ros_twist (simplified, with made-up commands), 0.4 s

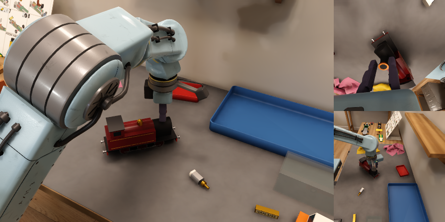R 559 -101 100, 0 0 -100, -90 -44 0, 28. Base. Camera 56 -373 563, 70 36 -62, 47 -88 2

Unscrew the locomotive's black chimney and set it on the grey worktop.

twist: {linear: {x: -0.004, y: 0.021, z: 0.000}, angular: {x: 0.00, y: -0.01, z: -1.75}}
gripper: {position: 0.028}
cmd_vel: {linear: {x: 0.000, y: 0.000}, angular: {z: 0.000}}
